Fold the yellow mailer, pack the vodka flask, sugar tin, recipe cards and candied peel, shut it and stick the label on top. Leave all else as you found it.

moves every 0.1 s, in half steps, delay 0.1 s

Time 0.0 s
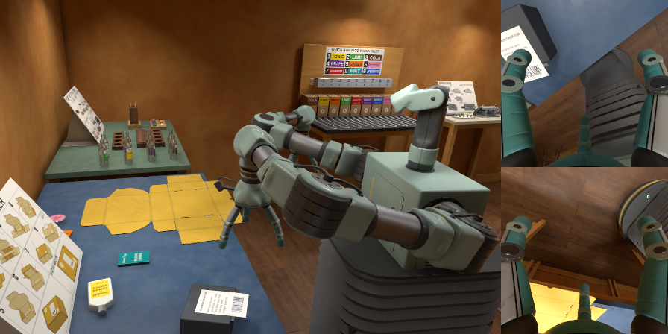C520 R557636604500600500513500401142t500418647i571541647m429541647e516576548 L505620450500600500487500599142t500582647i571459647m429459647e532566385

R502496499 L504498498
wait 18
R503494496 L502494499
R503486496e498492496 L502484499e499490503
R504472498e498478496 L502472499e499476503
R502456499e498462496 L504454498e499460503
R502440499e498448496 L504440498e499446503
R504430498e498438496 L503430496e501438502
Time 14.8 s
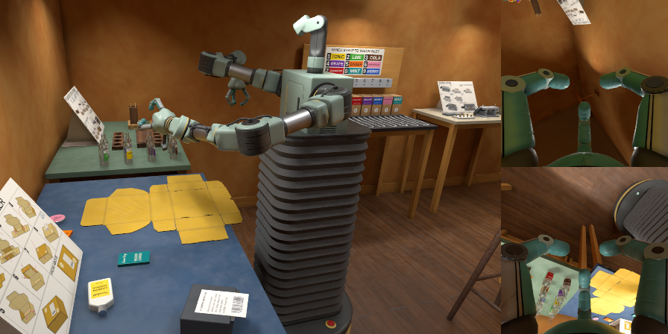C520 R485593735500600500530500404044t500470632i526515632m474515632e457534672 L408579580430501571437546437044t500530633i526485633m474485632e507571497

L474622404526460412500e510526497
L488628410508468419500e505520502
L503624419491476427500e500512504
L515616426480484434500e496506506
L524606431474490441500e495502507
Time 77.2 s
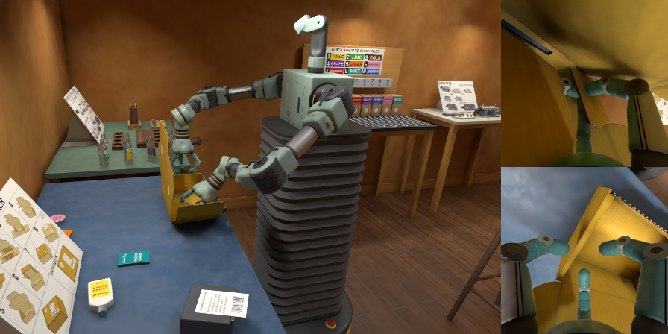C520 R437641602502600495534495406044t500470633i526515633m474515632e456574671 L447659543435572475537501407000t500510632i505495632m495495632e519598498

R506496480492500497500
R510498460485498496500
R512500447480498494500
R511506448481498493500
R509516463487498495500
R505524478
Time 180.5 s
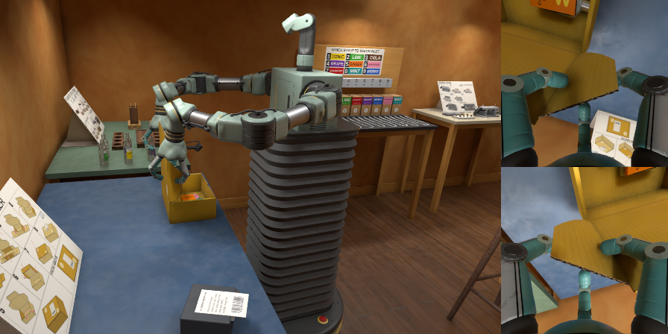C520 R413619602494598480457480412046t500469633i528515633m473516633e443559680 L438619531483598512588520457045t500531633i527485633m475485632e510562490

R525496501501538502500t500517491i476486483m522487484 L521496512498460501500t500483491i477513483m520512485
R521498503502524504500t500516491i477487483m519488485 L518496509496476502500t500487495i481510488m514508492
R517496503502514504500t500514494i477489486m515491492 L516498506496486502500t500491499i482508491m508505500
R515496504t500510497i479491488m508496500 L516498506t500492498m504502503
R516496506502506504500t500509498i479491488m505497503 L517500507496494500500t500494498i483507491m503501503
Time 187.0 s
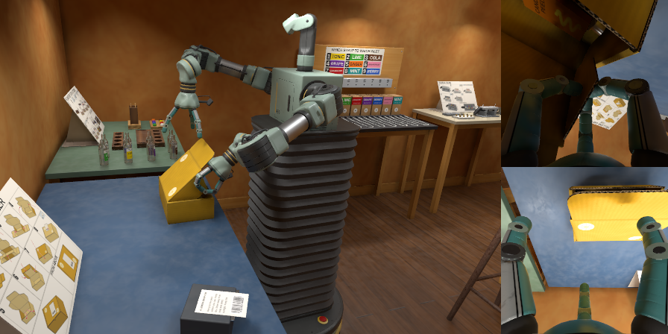C520 R441593593494600498481497402142t500418647i571541647m429541647e445528667 L458634547429565474570567476001t500508629i509494631m495499628e510581495

R533528417
R520538450
R511542477e492542470
R505532493
hold
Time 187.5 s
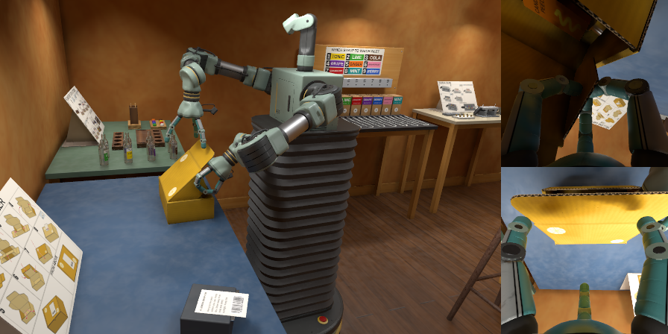C520 R446599580494600498481497402142t500418647i571541647m429541647e444530651 L458634547429565474570567476001t500508629i509494631m495499628e509581495

R503506501
hold
Lt500487491i479515476
R501498502
hold
hold
hold
R499498503
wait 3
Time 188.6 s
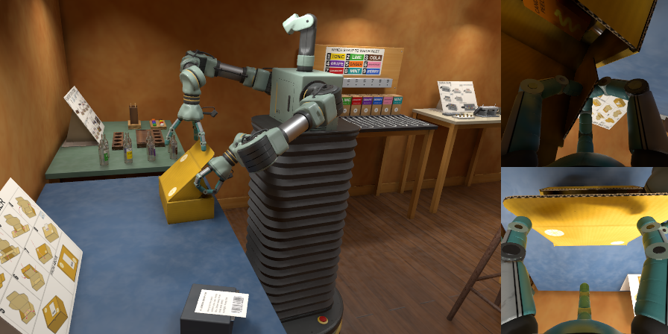C520 R446601580494600498481496402142t500418647i571541647m429541647e444533651 L458634547429565474570567476001t500508629i509494631m495499628e510581495

hold
R510514506500496500500 Lt500494496i488509489m510504492
R516526510500494500500 L504502498t500501500i499500500m501500500
R517528512 L503502496t500502500i501499500m499499500
L505500496t500503500i502499500m498499500
Lt500503499i504498500m497498500
L504494498502500499500t500508500i508496500m491494501
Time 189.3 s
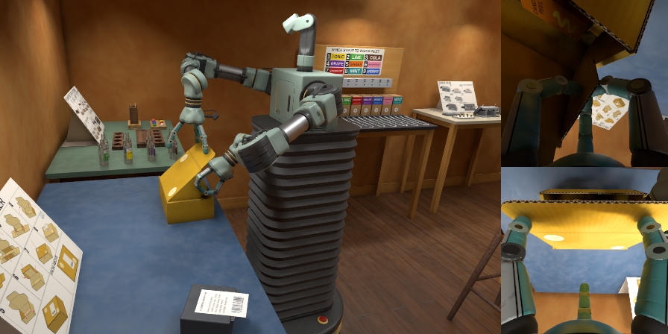C520 R448604581494600497483496401142t500418647i571542647m429541647e443535652 L458635547429566474571567476004t500511630i510493631m493498629e510581495

Rt500500499 L519482507507500497500t500510503i507497501m490493503
Ri501498500 L537470511512500492500t500507503m492494503
L551460518517500485500m496496502
L555458518521502474500i501500501
Ri501497500 L548464508523502469500m499498501
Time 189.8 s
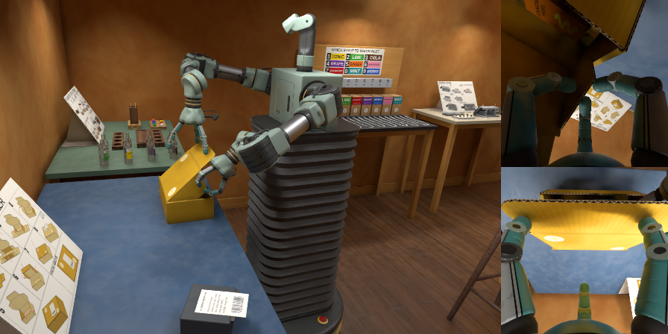C520 R448605581494600497483496401142t500418646i571543646m429541647e443536652 L462633547431568476572566478024t500521632i518490632m483491631e511580493

Ri501496500 L540470490523502465500m499499501
L534478459518502464500
Ri500496501 L532486427515502462500
Ri500496501 L520486404510508460500
Ri499497501 L503482392508516456500
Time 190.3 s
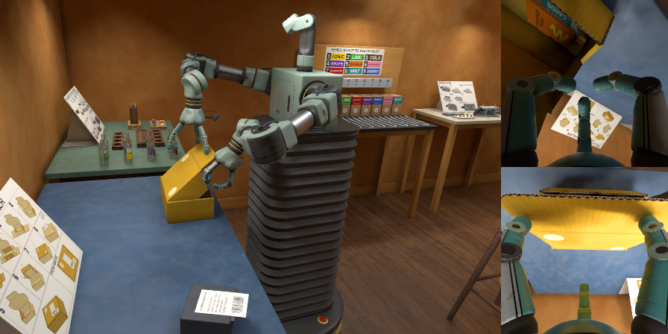C520 R448605581494600497483496401142t500418646i572541646m429541647e443536652 L470628544446583487584552485026t500521632i518489633m482490632e518571485

R511506504i499497501 L474476404505528455500
R520518506i499497501 L448472423504540454500
R532536507i499498501 L424468443502550453500
R541550507 L409468455502556453500
R546560507 L404468466500558453500
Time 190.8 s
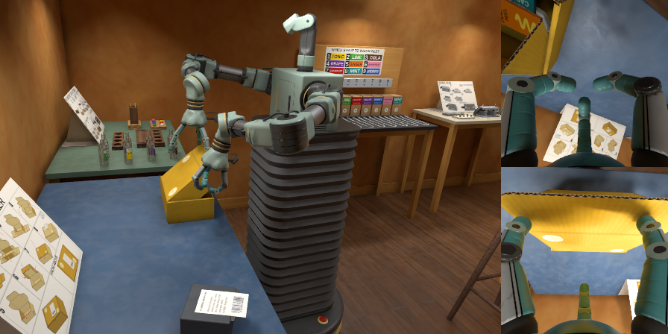C520 R450607581494600497483496401142t500418646i571539647m429541647e443537652 L466626527471596496592526471026t500521632i518490633m482490632e528559477

R547566506 L403472478501558455500
R544568503i500501500 L400480499501550462500
R543570502 L396488523500538469500
R538572501i501502499 L394500556499524480500
R536574501 L393508582
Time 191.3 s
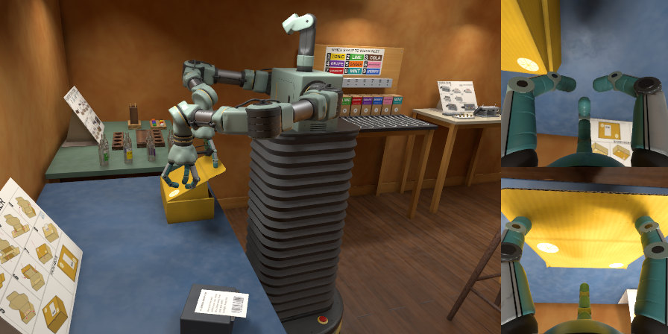C520 R458619582494600497484496401142t500418646i570539648m429541647e442544649 L448622523499600502581502441026t500521632i518490633m482490632e510555488

R529574500i502502499 L398516602
R526576499 L400522610
R521572499i502501499e503568488 L403530613
R516566501e504568494 L410544608
R512550503e504554498 L430570585
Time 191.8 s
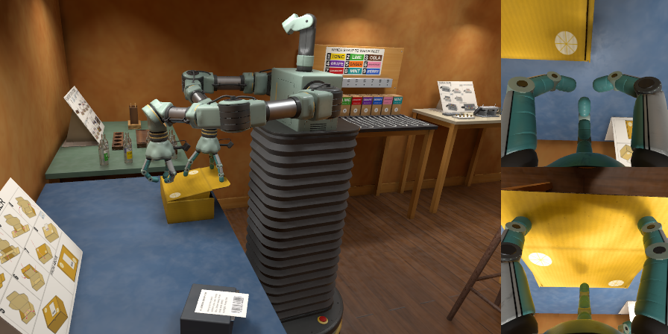C520 R463633581494600497484496401142t500418646i571541647m429541647e442554645 L428625540504600501577498437026t500521632i518490633m482490632e491557512

R511536504500500504500t500500501e503534496 L453596560
R510526502495500513500 L478604533
R510524502493500521500 L495598513
R510522502489500528500i499500500 L506576504
R510520502488500530500 L510556502
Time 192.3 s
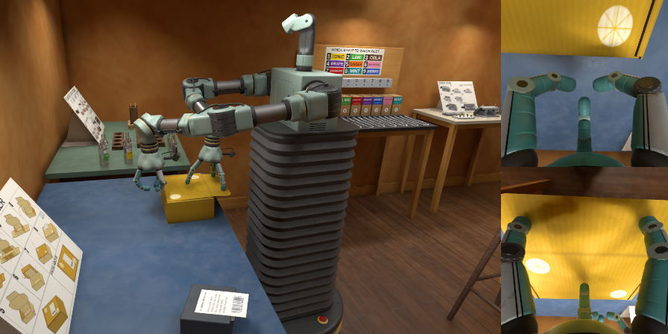C520 R464641582489599496484495401142t500418647i572541646m429541647e443561644 L418641552504600501577498437026t500521632i518490633m482490632e483568532

R504520500486500531500i499500501 L510534502
R497522499486500531500
R490524498486500531500t500502501 L505506502
R489522496487500528500t500503501
R488520497488498526500
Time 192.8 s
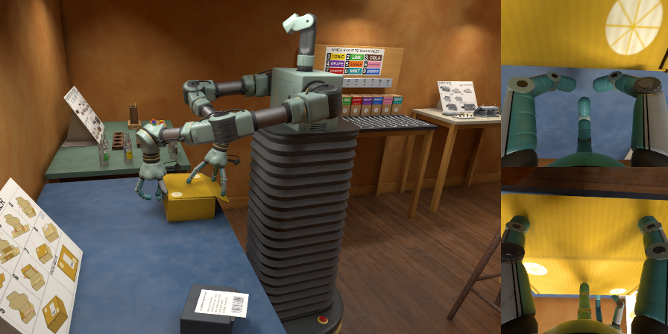C520 R465645582471595490486486402142t500416646i572541647m429541647e444564640 L419648552504600501577498437026t500521632i518490633m482490632e484573534

R488516494490498520500t500504501i499499500
R489512496492498515500
R492508497t500505502
R493506499494500505500t500507502i499499500
Ri498499501
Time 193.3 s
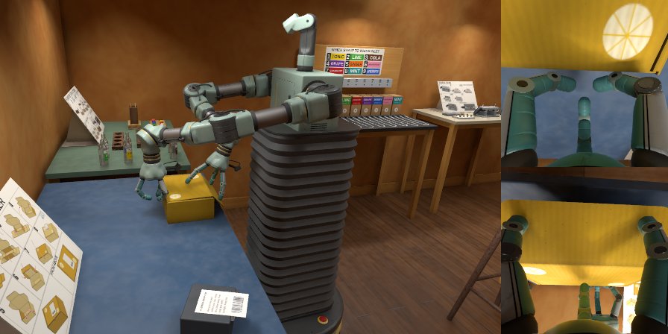C520 R463647581460591487488480403142t500415645i572541646m429541647e445567638 L419648552503600501577498437026t500521632i518490633m482490632e484573534

Rt500506502
Ri498499501 Lt500500501
R499502498497500504500
R493506495495500509500t500505502 L502498499
R492510493493502517500i498499501 L499498498500502500500t500501500
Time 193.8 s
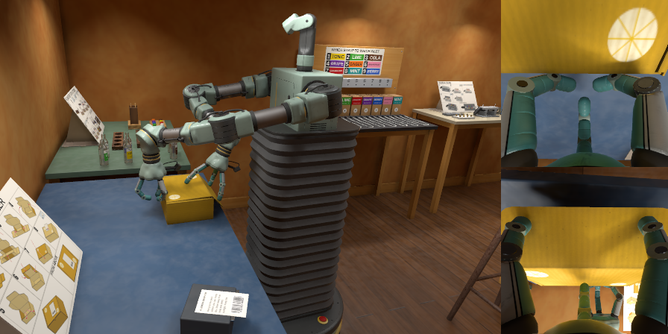C520 R462647581459590485488479403142t500418646i572541646m429541647e445568639 L419649552504600501577498436025t500521633i518490633m482490632e484573534

R500520496488502530500i498499501
R509526500484502541500t500505502
R510530502483502544500
R504528500483500544500i496499502
R494522496487500533500
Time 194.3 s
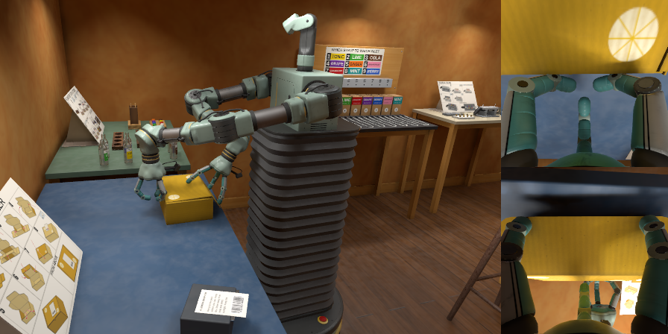C520 R463650581446582480492472405142t500418646i573542645m429541647e447574634 L418648551504600501577498436025t500521633i518489633m482490632e483573535

R487512495492500524500t500505503i494498503
R484496494495502509500 Li502501500
R481474493501502497500i491498504 Li503501501
R487452495506502484500i491498503 Li504501501
R487438495509500473500i491499503
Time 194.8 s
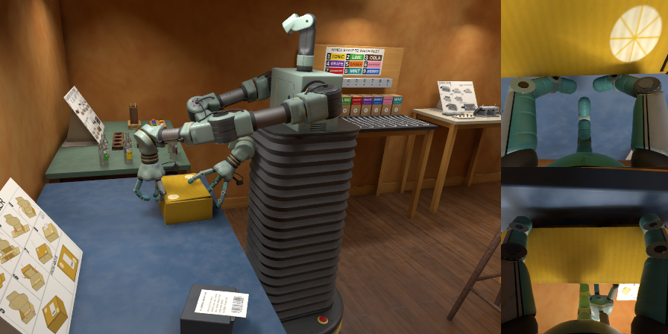C520 R462652580437574477495467406142t500418648i574540646m429541647e449579632 L418649551504600501577498436025t500521633i516489632m482490632e483573536

R487432495511500468500t500503500i492500502 Li505502501
R481432493513500463500t500501500i493501502
R475436490511500463500t500500499 Li505502501
R467444487512502465500t500499499 Li505502501
R462456485511502468500t500499499i494501502
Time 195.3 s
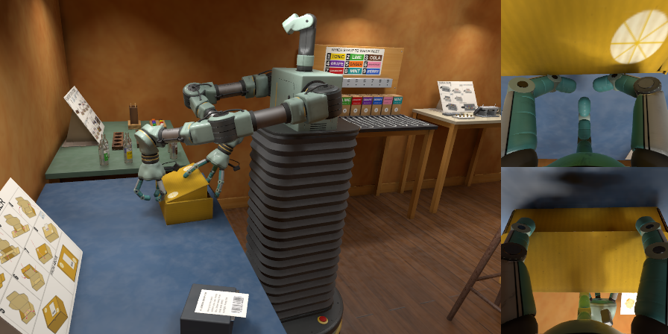C520 R460642579453587483489476404142t500421648i570540647m429541647e445565637 L418649551504600501577498436025t500521633i517489632m482490632e483573535

R456468483510502471500t500498499i495501501
R457482485508502476500t500498499i495502501 Li505502501
R462492485506500480500t500498500
R467500487504500485500t500498500
R473504491503502488500t500499500 Li504502501
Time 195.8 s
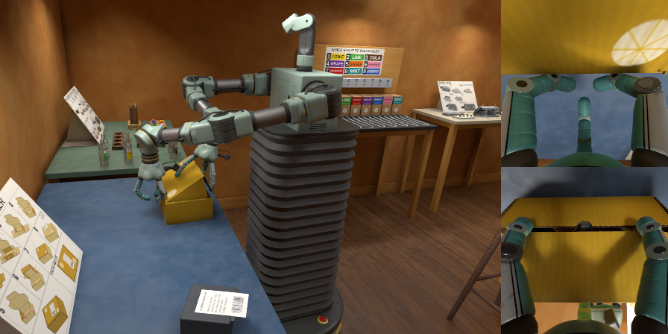C520 R454637577470595490486485402142t500419647i570541647m429541647e443559643 L418649551504600501577498436026t500521633i518489632m482490632e483573535

R481506493505502482500
R488508497509502473500i496501501
R495508498511502468500 Li504502501
R497510499512502465500i496501501
R503510501511502468500
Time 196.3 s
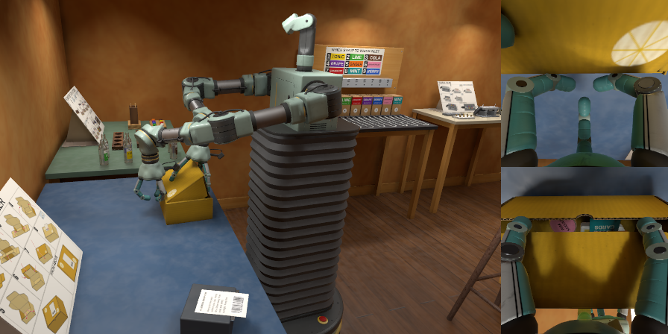C520 R450639576483598494484491402142t500418647i570541647m426543645e443560644 L418649552504600501577498436026t500521633i519489633m482490632e483573535

R505510502510502471500i496501501m507496503 Li503503501
R508512503508502472500m511494505
R508512503508502474500i497501501m514492507
R506512504m516491508
R506508504506500488500m519490509
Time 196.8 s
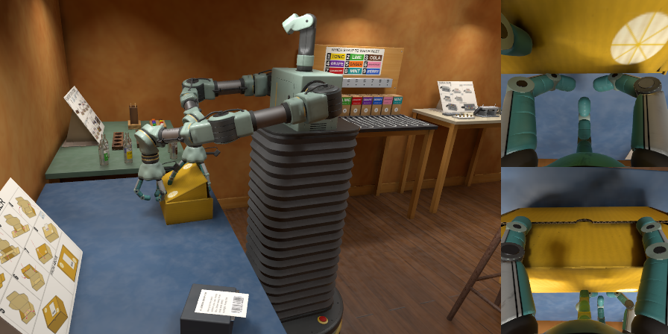C520 R451640576498600499483499401142t500418647i570540647m419546641e443561643 L418649552504600501577498436026t500521633i519489633m482490632e483573535

R507494505499500503500m521489510 Li503503500
R512474507494500516500m523488510 Lt500499500
R531450518493502519500m524487511 Li502503500
R553430532494502516500i497502501m523488509 Li501501500
R580424550
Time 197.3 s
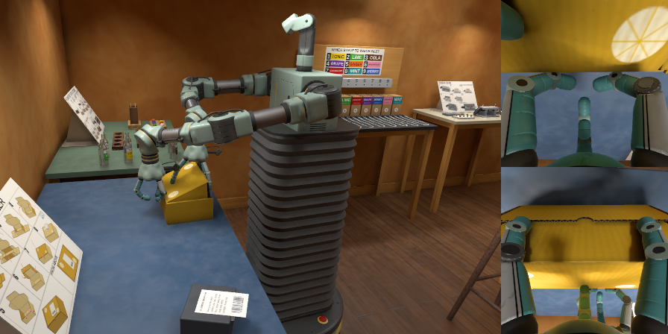C520 R452637576493600497484496401142t500418647i570541647m431540647e443559644 L418649552504600501577498436026t500521633i520491633m482490632e483573535

R597434564501500502500i502499499m501500500 L504492500i500500499
R590462563503500496500i503499499m488506496 L499486498i499500499
R572496552504500494500i503499499m486507495 L494474496t500505500i503497499m496498500
R542532533503500492500m489506496 L488448494t500507500i505495500m494496500
R519556517503500492500 L488420493m494497500
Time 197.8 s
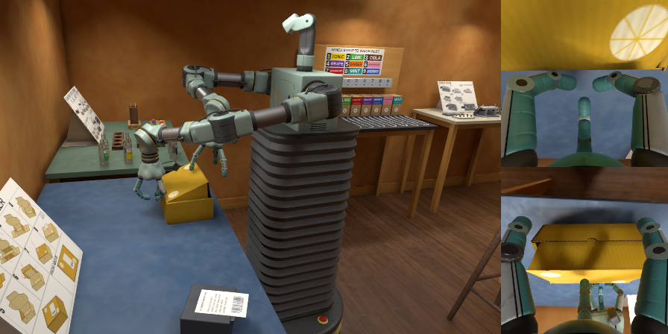C520 R466627585490599496483494402141t500418647i570541647m437537650e442548647 L418648551504600501577498436026t500521633i520491632m482490632e483573536

R508572507 L495392485
R504576503e504578503 L509376473e505428451
R503570501 L539386452t500501500i500499500e526430406
R502556499 L571404435e543438373
R499538498m501499500 L596428423e562448357
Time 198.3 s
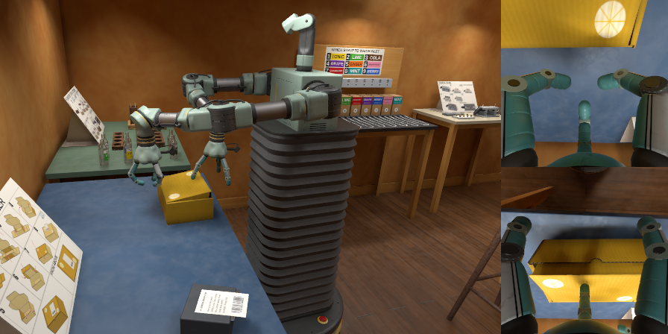C520 R469639589493600497483496402142t500418647i571541647m429542646e442558648 L417630548503600501577498436040t500528633i525486633m476486633e483562529

R499520498 L610442416
R502494499m500499500 L618450419
R501472502 L624454425
R501446502 L631458435
R498426505500498500500 L633462445
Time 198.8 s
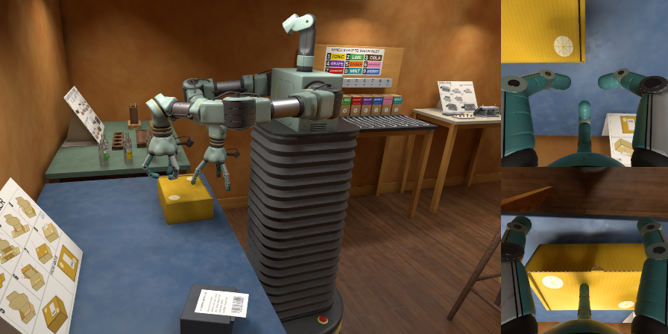C520 R469643588493600497483496402142t500418647i571541647m429541646e442562648 L435618533503600501577499436040t500528633i524486633m476486633e497553502

R491418527502488499500 L625466455
R479420552503474496500 L608474466
R465430579504460494500 L574482478
R455442599504450494500 L542490491
R448450609504446494500
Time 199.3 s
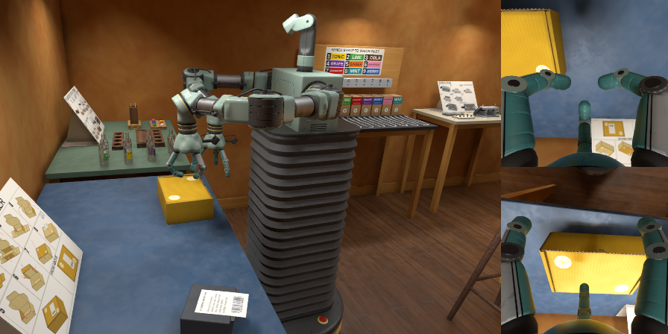C520 R467630593495600498493497400142t500418647i571541647m429541647e441551656 L457613524503600501577499436040t500528633i524486633m476486633e514548486

R449456611504444494500
R454460602504448494500 L503496501500500500500
R461466590505454496500
R474474561503468496500
hold
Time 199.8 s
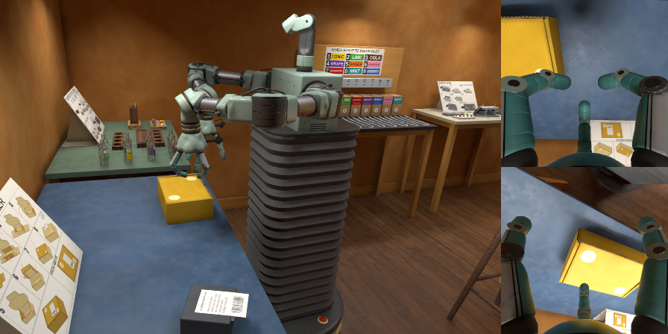C520 R458622611499600499523499403142t500418647i571541647m429540647e443547680 L459612524504600501577498436040t500528633i524486633m476486633e516547484

R496492515502492499500 L503498501
hold
R501498502
hold
hold
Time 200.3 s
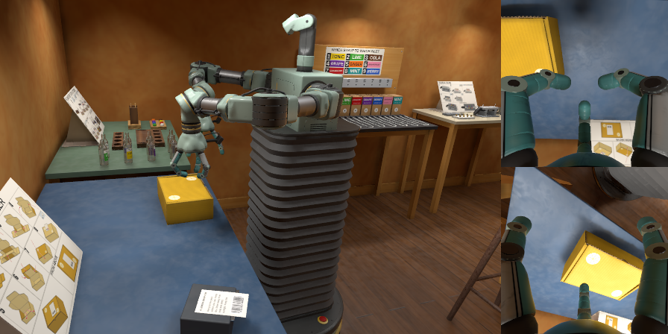C520 R455620617500600500534500406142t500418647i571541647m429540647e445547685 L459612524503600501577498436040t500528633i524486633m476486633e516547484

Lt500506506i505497506m494497506
Lt500520513i520489514m480488514
Lt500540515i532482515m468481515
Lt500541508i536479508m464479508
Lt500530501
Lt500517498i517490498m483490498
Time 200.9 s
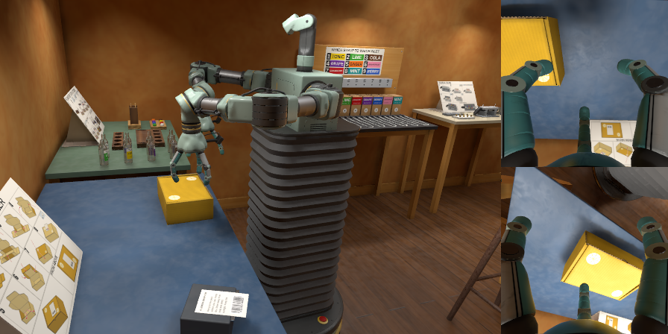C520 R455620617500600500534500406142t500418647i571541647m429540647e445546685 L459612524503600501577498436110t500565649i554469649m446469649e516547484

hold
Lt500504499
hold
hold
hold
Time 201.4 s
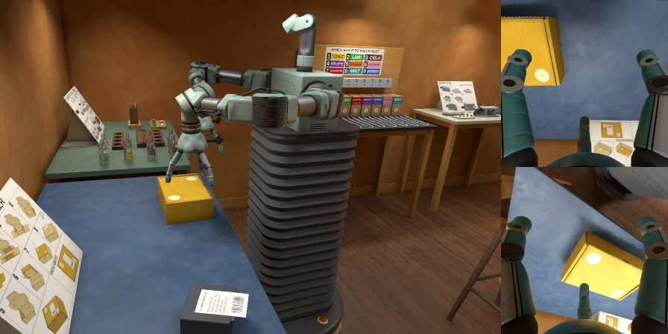C520 R455620617500600500534500406142t500418647i571541647m429540647e445546685 L459612524503600501577498436142t500581647i571459647m429459647e516547484

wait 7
B500500501
B501504508
B503510521
B506518537
B508526551
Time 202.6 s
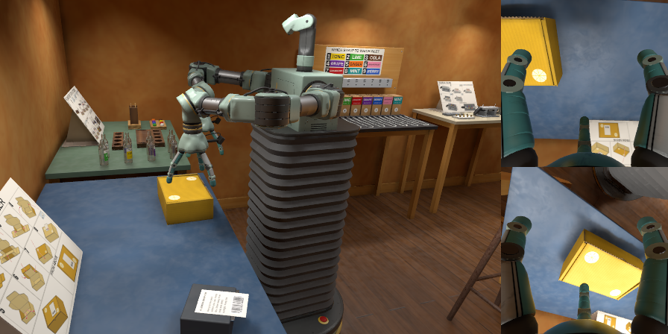C520 R455620615500600499536499407142t500418647i571541647m429540647e443547681 L461612521503600501578498438142t500582646i571459647m429459647e519547482

B509533563
B509537572
B510539578
B510540580
B510540579
